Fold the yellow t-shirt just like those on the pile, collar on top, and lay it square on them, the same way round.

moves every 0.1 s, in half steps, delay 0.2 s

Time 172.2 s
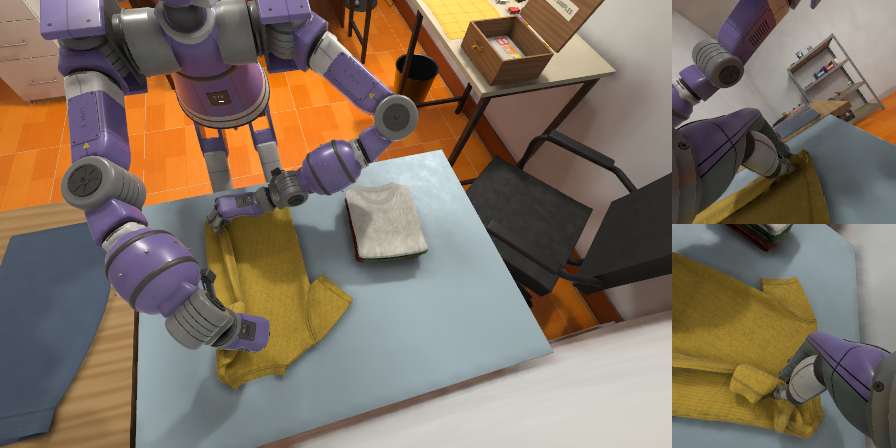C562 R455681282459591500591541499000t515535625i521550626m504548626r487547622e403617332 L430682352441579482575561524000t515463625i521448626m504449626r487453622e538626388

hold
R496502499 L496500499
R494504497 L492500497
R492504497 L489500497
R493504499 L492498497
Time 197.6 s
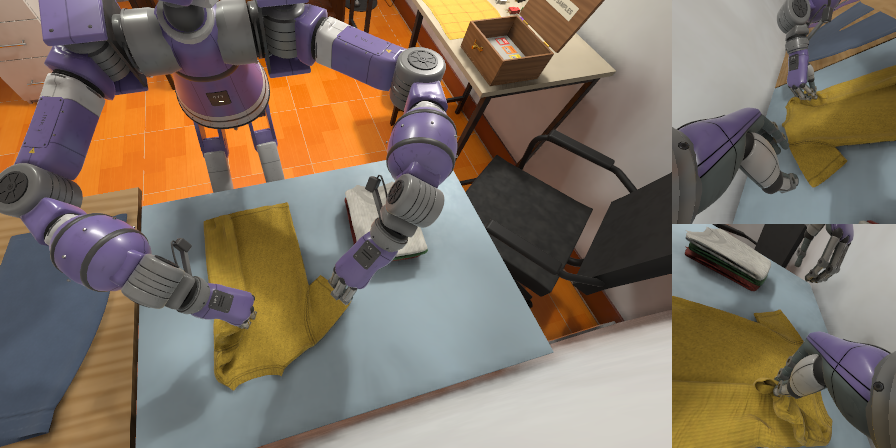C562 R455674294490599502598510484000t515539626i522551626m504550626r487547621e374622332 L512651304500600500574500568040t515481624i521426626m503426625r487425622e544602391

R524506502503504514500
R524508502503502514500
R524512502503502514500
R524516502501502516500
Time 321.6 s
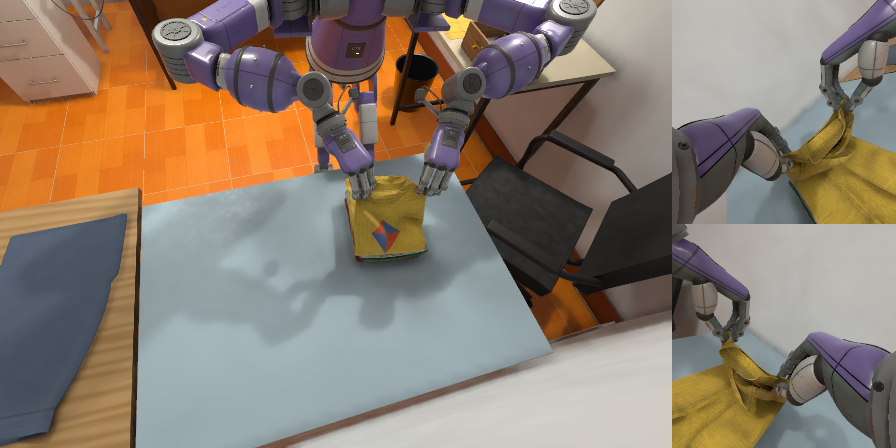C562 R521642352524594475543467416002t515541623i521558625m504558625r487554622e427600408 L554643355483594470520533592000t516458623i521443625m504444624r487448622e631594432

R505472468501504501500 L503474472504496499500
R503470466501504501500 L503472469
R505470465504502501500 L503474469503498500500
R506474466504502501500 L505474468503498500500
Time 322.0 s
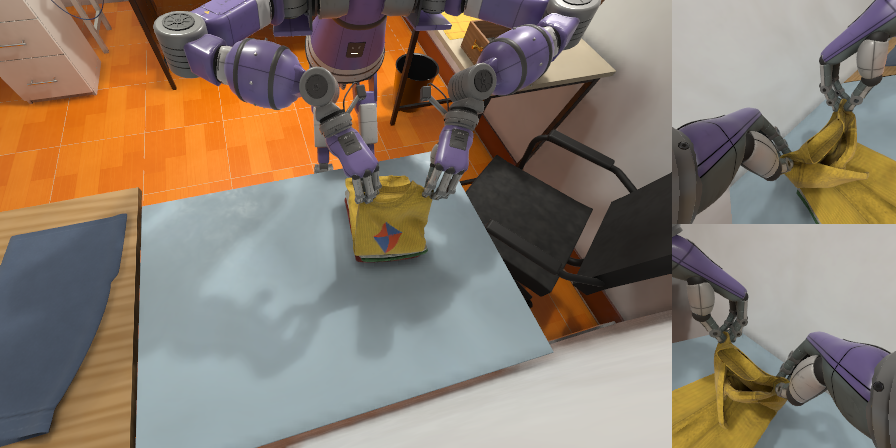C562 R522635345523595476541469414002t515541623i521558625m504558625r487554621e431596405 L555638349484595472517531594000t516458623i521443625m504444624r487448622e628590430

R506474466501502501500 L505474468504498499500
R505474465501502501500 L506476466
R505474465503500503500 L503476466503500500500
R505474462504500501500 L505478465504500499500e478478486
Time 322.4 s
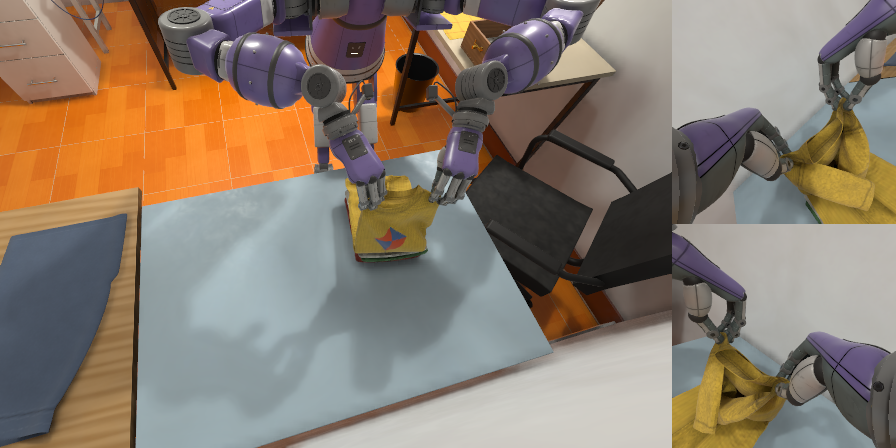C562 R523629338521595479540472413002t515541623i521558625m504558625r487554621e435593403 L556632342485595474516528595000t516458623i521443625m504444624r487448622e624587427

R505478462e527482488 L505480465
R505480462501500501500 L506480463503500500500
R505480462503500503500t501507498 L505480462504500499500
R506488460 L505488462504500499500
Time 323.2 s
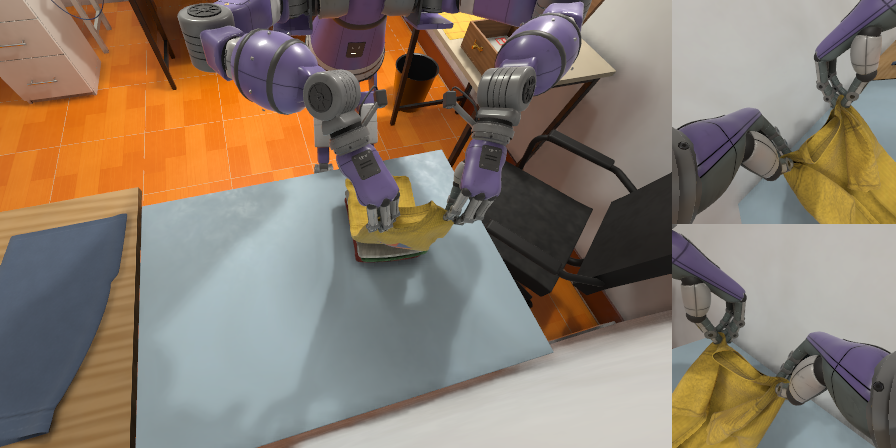C562 R525621321519597484540478411002t515541623i521558625m504558625r487553621e449588397 L558624326486597480516523596000t516458623i521443625m504444624r487448622e614583419

R503496483 L503498486501500499500
L500498494
hold
hold
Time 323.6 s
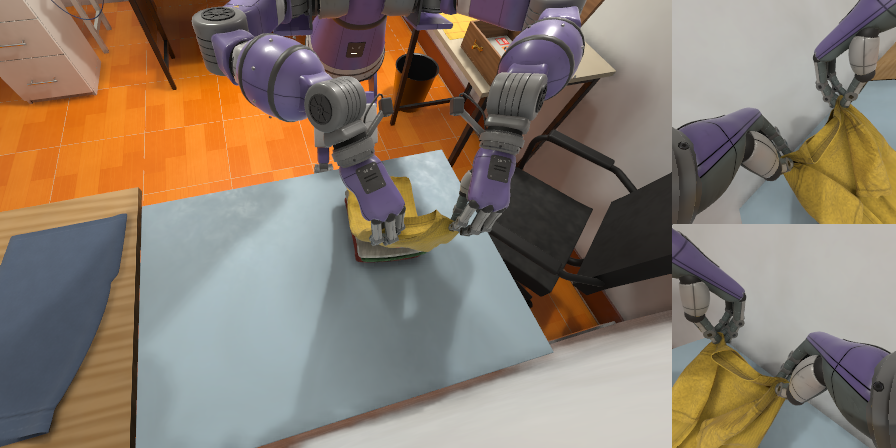C562 R526620316519597485541479411002t515541623i521558625m505557625r487553621e452588396 L559623321486597481516521596000t516458623i521443625m504444624r487448622e610583417

R500500500501500501500
hold
R500500500
hold
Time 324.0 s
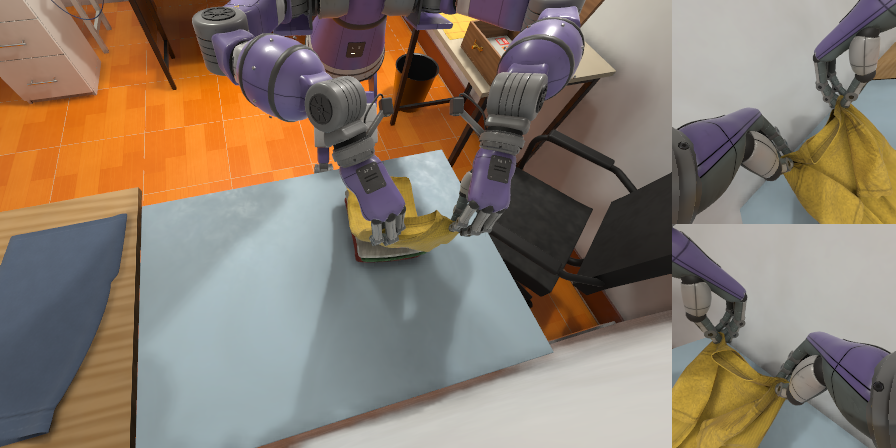C562 R526620316518597486541479411002t515541623i521558625m505557625r487553621e453588396 L559623321487597481516521596000t516458623i521443625m504444624r487448622e610583417

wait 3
R500500497 L500500497
R500500492 L501500493
R500498489 L502500490
R502498487 L502498487
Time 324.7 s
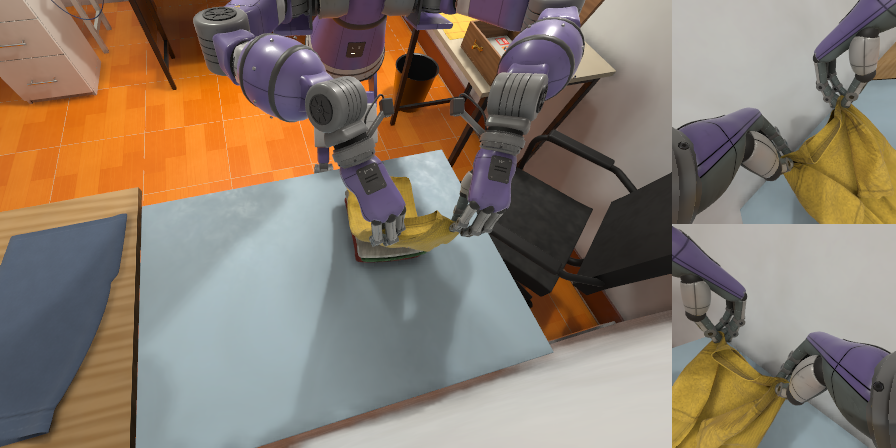C562 R526620315518597486541479411002t515541623i521558625m505557625r487553621e453589395 L559623320487597481516521596000t516458623i521443625m504444624r487448622e610583416

R503498486 L502498487
R503500486 L503498486
R503500486 L503500486
R503500486 L502500487
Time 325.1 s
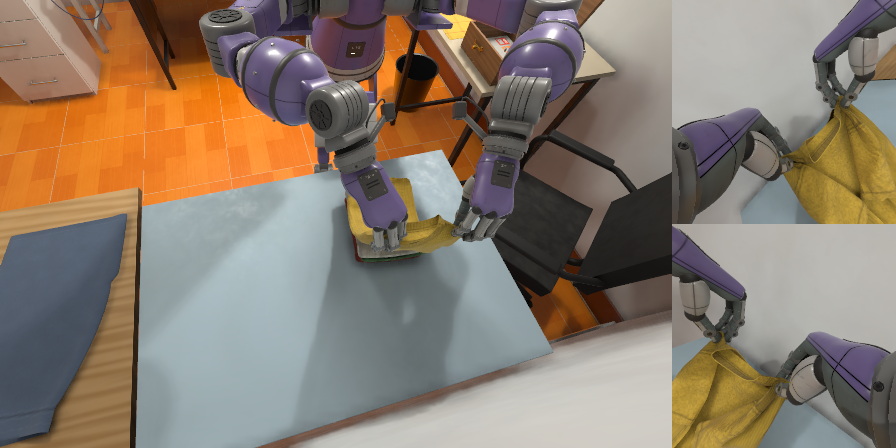C562 R526620312518597486541479411002t515541623i521558625m505557625r487553621e456589395 L560622318487597481516521596000t516458623i521443625m504444624r487448622e608584415

R502498487 L500500489
R500498492 L500498492
hold
hold
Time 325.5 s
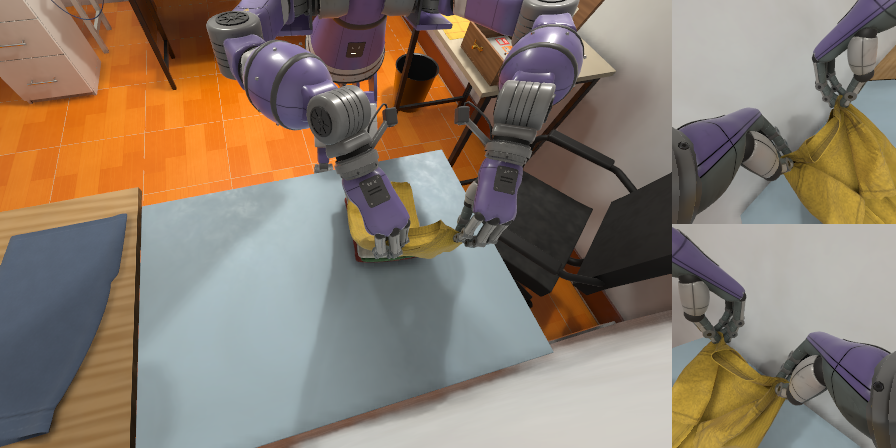C562 R527619310518597486541479411002t515541623i521558625m505557625r487553621e459589394 L560622315487597481516521596000t516458623i521443625m504444624r487448622e606585414

R500500500
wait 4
R499504507 L499504507
R498506516499500499500 L498508516
R495510527e466494508 L497510525499500501500
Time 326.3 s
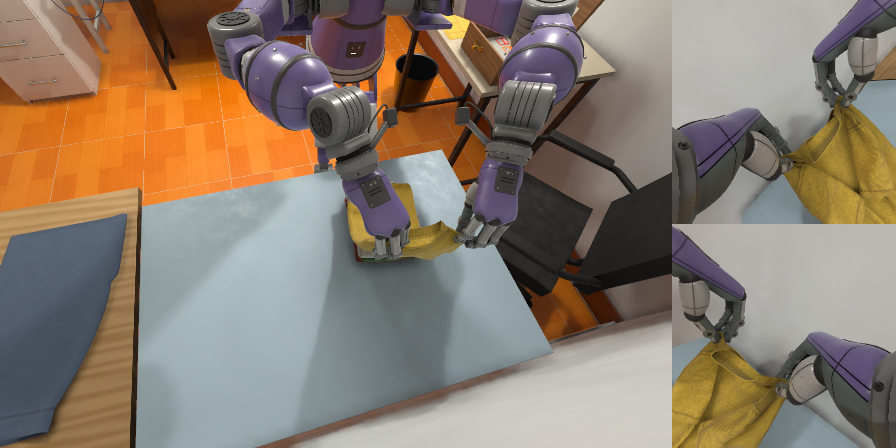C562 R527620310518597486541479411002t515541623i521558625m505557625r487553621e458589394 L560622316487597481516521596000t516458623i521443625m504444624r487448622e606585414

R494512534499500499500 L497512531
R494512540499500499500 L495514535497500500500e527490519
R495512538496500499500 L495512535497500500500
R495514538496500499500 L495512535496500501500
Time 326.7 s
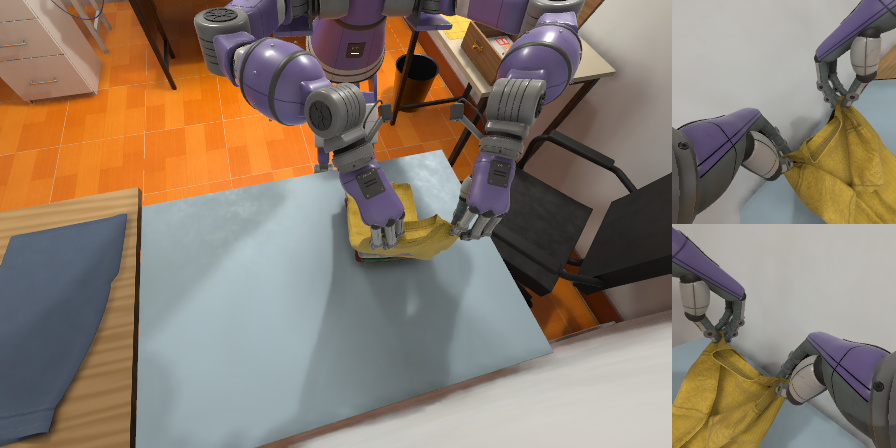C562 R526622317519597484540477411002t515541623i521558625m505557625r487553621e451589396 L559625322486597480516523596000t516458623i521443625m504444624r487448622e612584417

R495516538496500499500 L497514537496500501500
R495512538496500499500 L495512535494500500500
R494512537496500499500 L497512534494500500500
R494512537496500499500 L495514535496500501500
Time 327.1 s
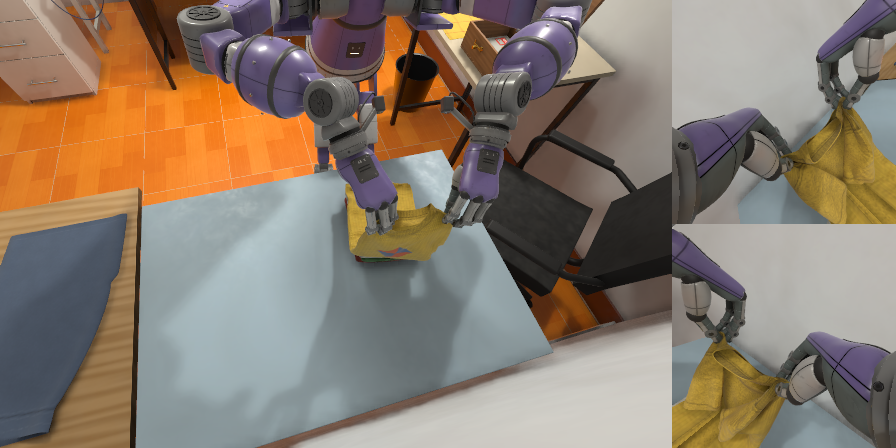C562 R525625325520596480540473412001t515541623i521558625m505557625r487553621e443590399 L558627329486596476516526595000t516458623i521443625m504444624r487448622e618584422

R495514538496500496500 L497514537496500501500
R495512538496500496500 L495512535496502501500
R495512538496500499500 L495510535496500501500
R495514538496500499500e476504512 L495512535494500500500e520504517
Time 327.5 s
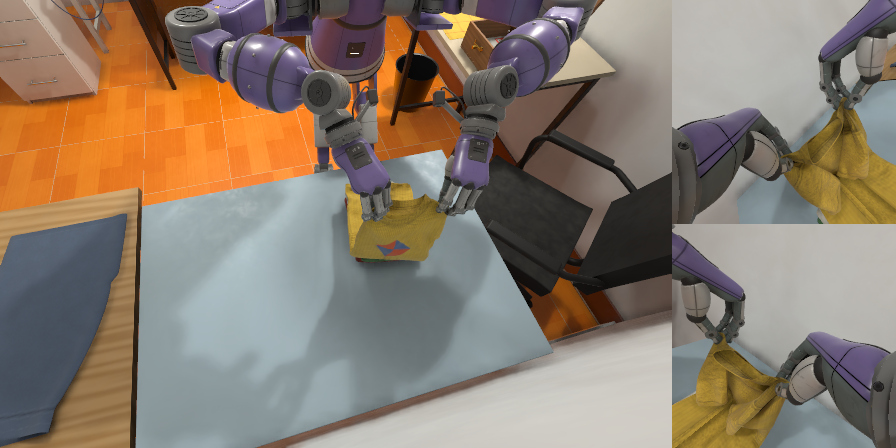C562 R524628333522595477539469413001t515541623i521558625m505557625r487553621e437593402 L557630337485595472516530594000t516458623i521443625m504444624r487448622e623586426

R494516537496500499500 L495514535493500501500
R495516535494498497500 L497514534494500503500
R495518535494498497500 L497516534496500501500
R495520535496500499500 L495520532494500500500
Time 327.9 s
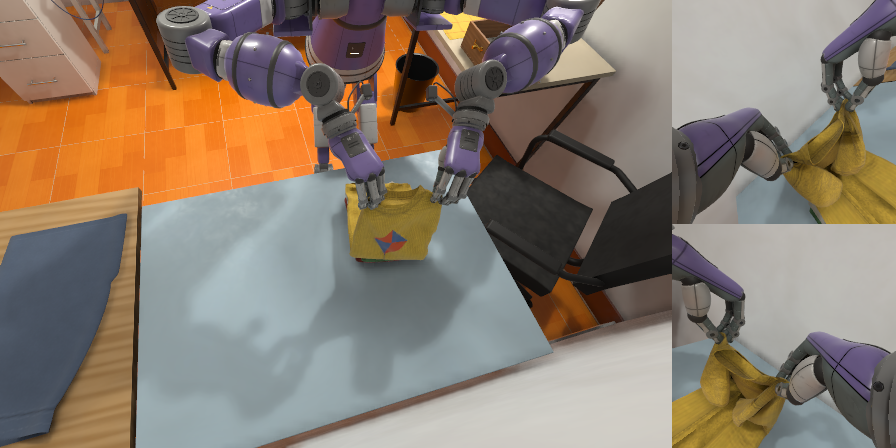C562 R522631341524593473539465415001t515541623i521558625m505557625r487553621e431595405 L556633345484593468515535593000t516458623i521443625m504444624r487448622e627589429

R494520534496500499500 L495520532493500501500
R495522535494500497500 L495520532493500501500
R495522535494500497500 L497522531494500500500
R495524532494500497500 L495524530494500500500
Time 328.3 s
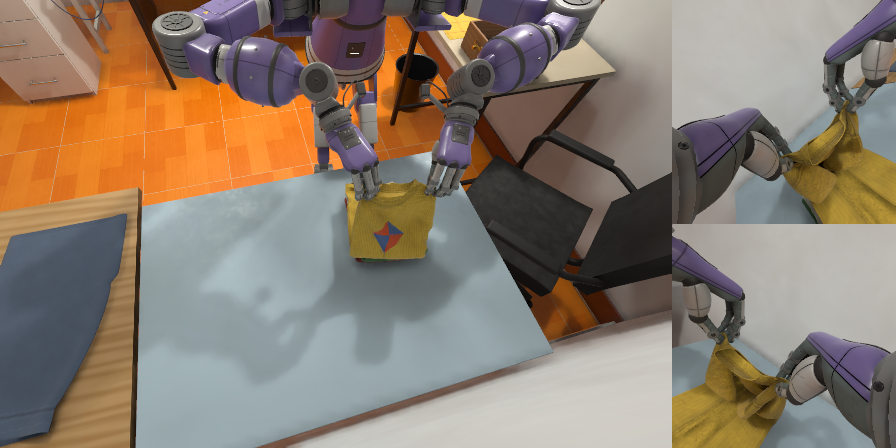C562 R521635348526592469538461416001t515541623i521558625m505557625r487553621e427599407 L555637352483591463515539591000t516458623i521443625m504444624r487448622e630594432

R495526530494500497500e486518511 L497524528493500501500
R495526530494500497500e489520511 L497524528493500501500
R495526530493500499500e489522511 L497524528493500501500
R497530531492500497500e489526511 L497526528493500501500
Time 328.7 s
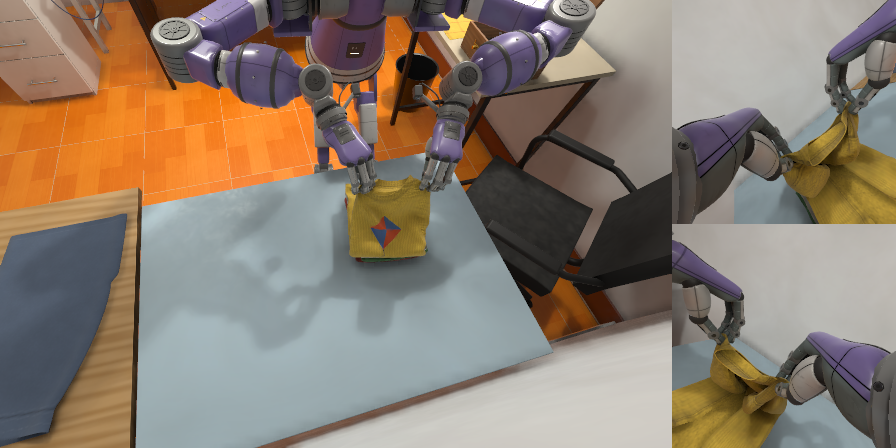C562 R521640355528589465537456418001t515541623i521558625m505557625r487553621e424604410 L554642358483589459515544589000t516458623i521443625m504444624r487448622e633599435

R497532528493500496500 L497530528493500501500
R495532527493500496500 L495530527493500501500
R497530525492500497500 L498530524490500501500
R498532524492500497500 L497530523490500501500e507524510
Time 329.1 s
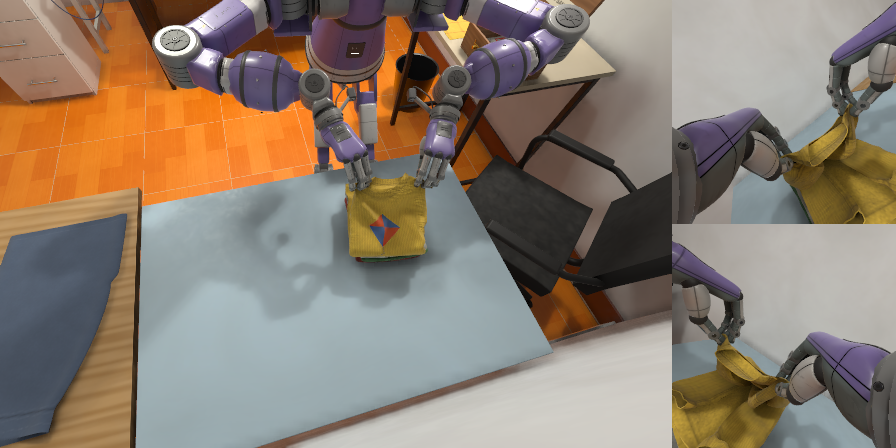C562 R520647361530586460536451421001t515541623i521558625m505558625r487553621e422610413 L554648364482587454514549586000t516458623i521443625m504444624r487448622e634605437

R497534523492500497500 L498532524491500503500
R497534523492500497500 L498530521491500503500
R498534521493500496500 L498532518492500500500
R500530517493500496500 L500528514492500500500
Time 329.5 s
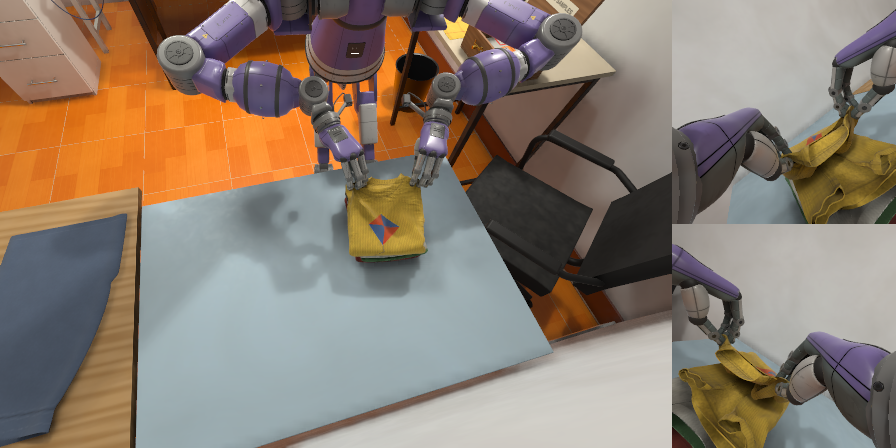C562 R519653366532583454535445424001t515541623i521558625m505558625r487553621e420617415 L553654368480583448513555582000t516458623i521443625m504444624r487448622e635611439

R498522510 L500520508
R500512506497500500500 L500510506
R500504503 L500502503499500501500
L500500500
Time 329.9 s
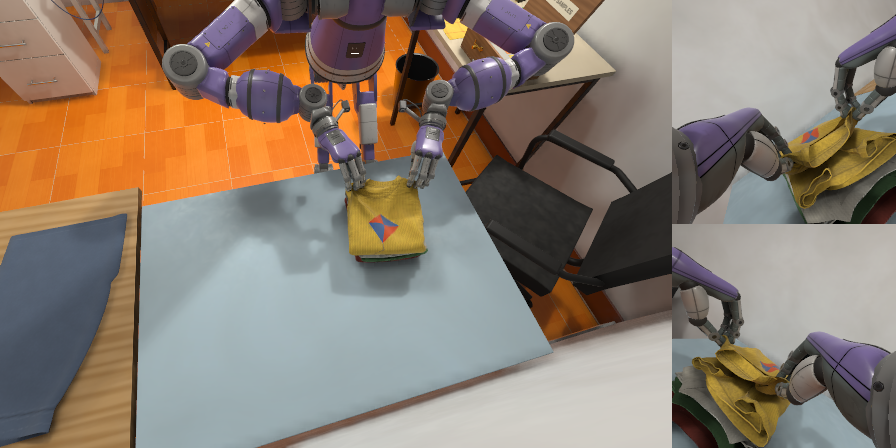C562 R519658368533581451533441426001t515541623i521558625m505558625r487553621e420621417 L553659370480581444513558580000t516458623i521443625m504444624r487448622e635616441

hold
hold
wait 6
R499502501499500499500 L500504503
R497506503 L500508506497500500500
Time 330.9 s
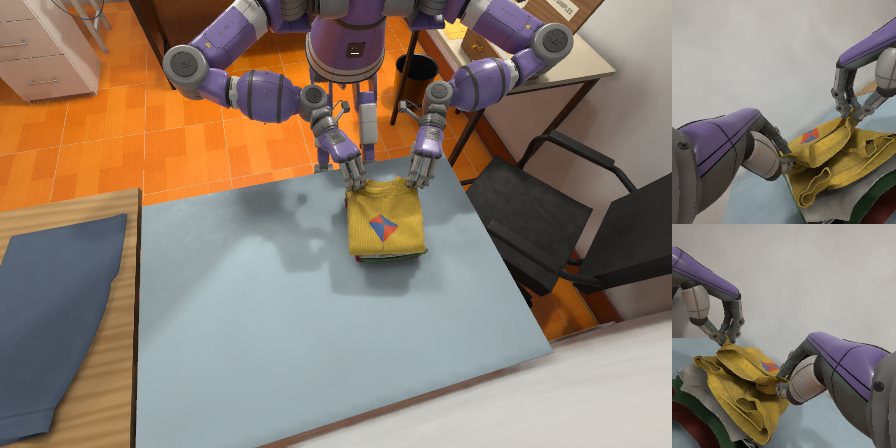C562 R519658369533581451534441426001t515541623i521558625m505558625r487553621e420622417 L553659370480580444513559580000t516458623i521443625m504444624r487448622e635616441

R497512506497500497500 L501510510494500500500
R497516506494500497500 L500512511494500500500
R496516507494500497500e499508507 L500514511494500500500
R496516507494500497500 L500516511493500501500
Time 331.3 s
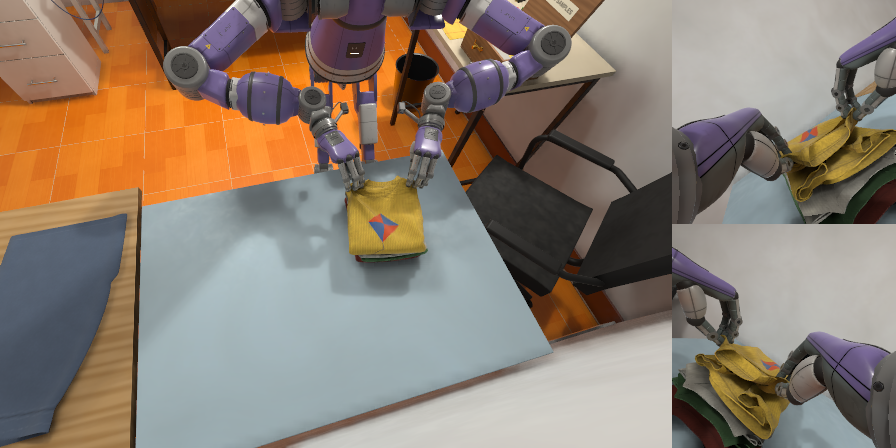C562 R519660369535579449533439428001t515541623i521558625m505558625r487553621e419624419 L553661372480579442513561578000t516458623i521443625m504444624r487448622e636618442

R497516506493500499500 L501516513493500501500
R499518507493500499500 L501516513493500501500
R497512506494500497500 L498512510493500501500
R499508504497500497500 L499510507
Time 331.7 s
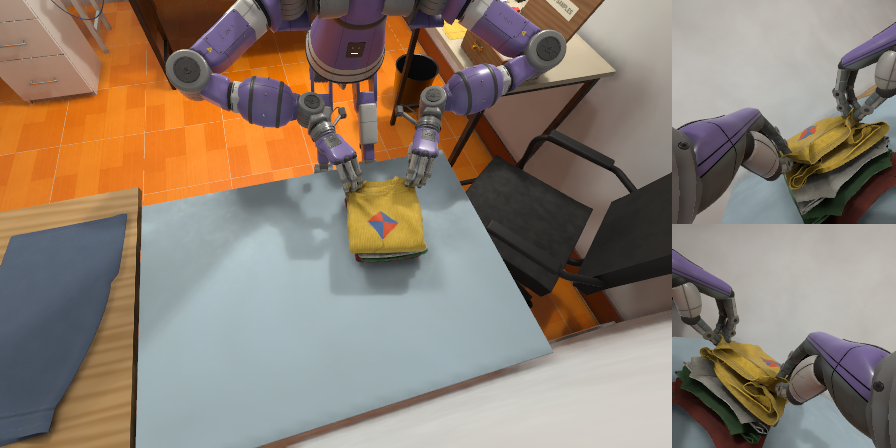C562 R518664371536576445532435431001t515541623i521558625m505558625r487553621e419626421 L553664375479575438513565575000t516458623i521443625m504444624r487448622e636622444

L499506504499500501500
R500502500499500499500
hold
hold
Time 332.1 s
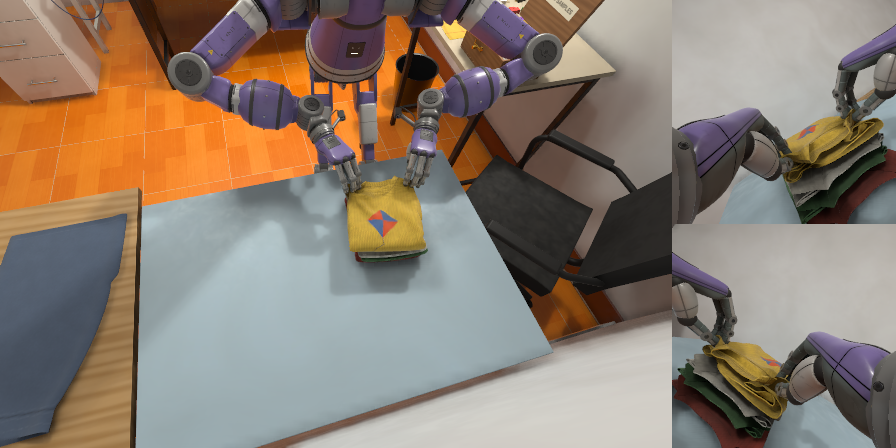C562 R518665371537574444531433432001t515541623i521558625m505558625r487553621e419627421 L553665375479574436512567573000t516458623i521443625m504444624r487448622e635624445

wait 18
R500498500 L500498500
R500494500t501505499i500496499m500498499r500501500 L500494500t499497499i500504499m501500500r500498500
R500494500t500497500i500500499m500502499r500506500 L500492500t499504501i500499500m501496501r500494500
R500494500t500491501i500504500m499505500r501509500 L500494500t499510502i500495501m500493501r500492500
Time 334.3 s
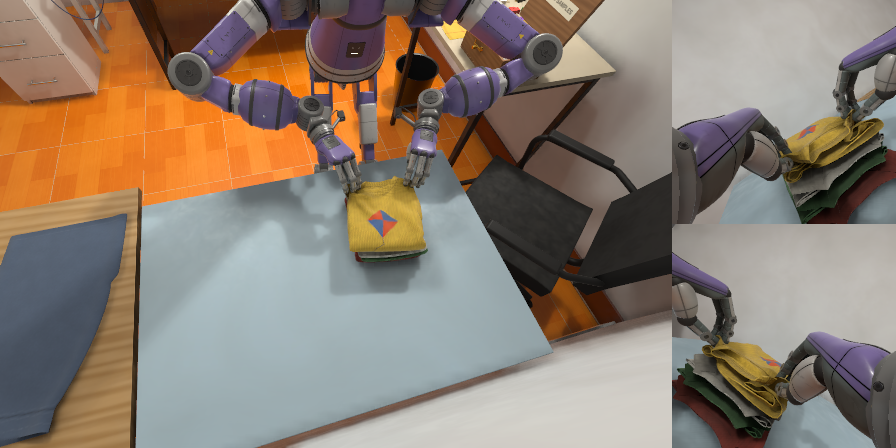C562 R518664371537574444530433432001t515541623i521558625m505558625r487553621e419627421 L553665375479574436512567573000t516458623i521443625m504444624r487448622e636623445

Rt499490501i500505500m499505500r500509500 Lt499511502i500494501r500491500
Rt500491501i500505501r500506500 Lt499509501m500496500
Rt500496500m500502500 Lt500504500i500498500r500496500
Rt500499500i500501500
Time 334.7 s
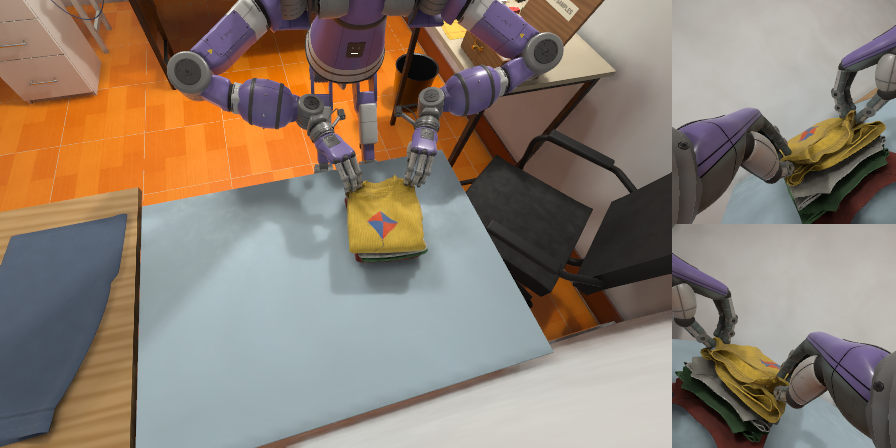C562 R518663371537574444530433432014t515533624i521562625m504562625r487562621e419627421 L553664375479574436512567573015t515467624i521437626m504438625r487439622e636623445

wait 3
R499500501
R499500504 L500500503
R500500508t500499500r500501500 L500500508t500501500e501494499
R498500513499498501500 L498500513
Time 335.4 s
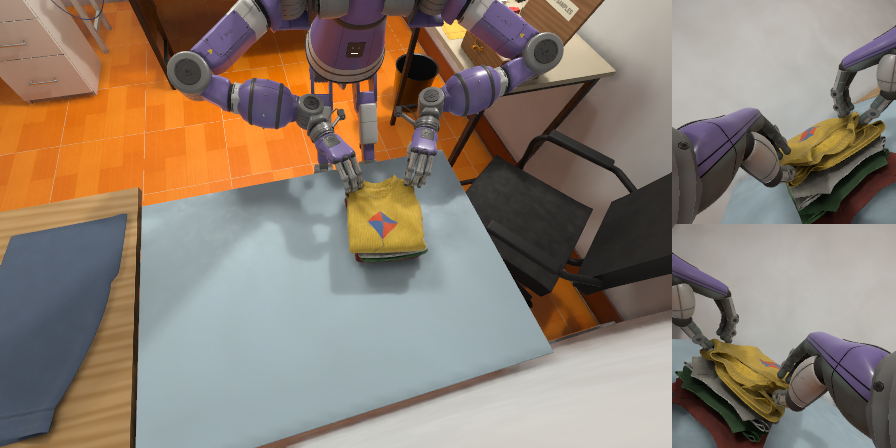C562 R518663371537574444530433432018t515530624i521564625m504564625r487564621e418627422 L553664375479574436512567573018t515470624i521436626m504437625r487436622e636623445

R497500514i500501500m500501500 L498498516i500499500m500499500r500499500
R496498516500498500500 L500500517
R497498517r500501500 L500500517t500501500
R497498517500496500500 L500498517
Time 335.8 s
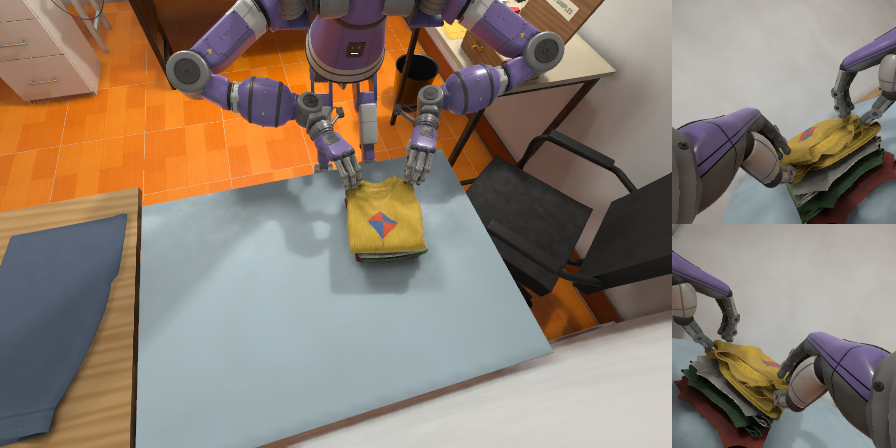C562 R517663374538574444531433433019t515530624i521564625m504564625r487565621e417627423 L553663378479574436512567573019t515470624i521436626m504436625r487435622e636623446

R496498516500494500500t500499500i500501500m500501500 L498496516500502500500i500499500m500499500r500499500
R494496514500494500500 L498496516
R494494514500494500500 L498496516500502500500
R496494513 L500494514500502500500
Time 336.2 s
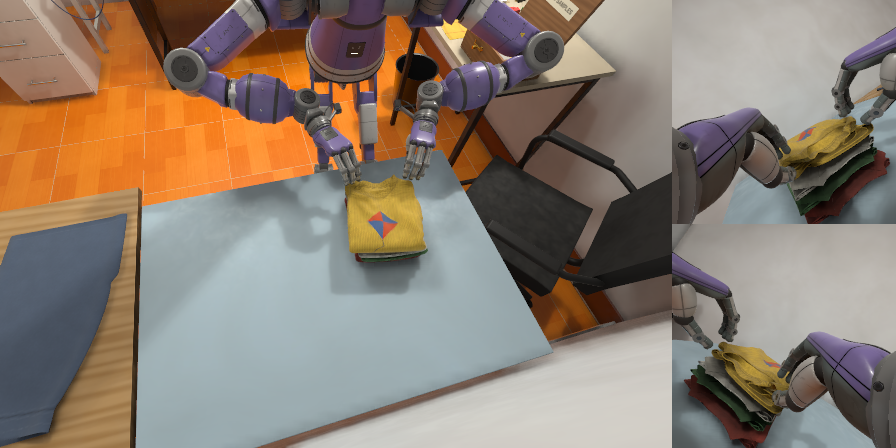C562 R516663378539574445534433434021t515529624i521565625m504565625r487565621e415626425 L552663382478574436513567573021t515471624i521435626m504435625r487435622e637623447

R497496508500498500500 L501496510
R499498504
L499500501
hold
